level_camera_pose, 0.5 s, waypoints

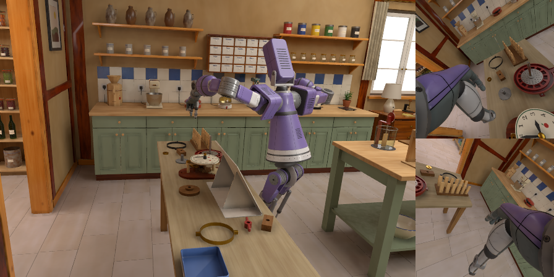R 536 406 2470, 0 100 0, -82 0 57, 96, tips 15 -12 123, 21 106 124, 4 106 125, -13 107 122. L -73 407 1945, 0 100 0, 43 0 -90, 34, tips 15 -13 124, 15 -80 125, 7 -44 74, -10 -40 66. Base. Camera 779, 1 27 96, 100 -5 0
R634602867500600500418500557096t500500500i500500500m500500500r500500500 L482602736500600500543500410034t500500500i500500500m500500500r500500500 B500500500

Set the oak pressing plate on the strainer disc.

L482602736500600500543500410033r500499498 B504518645
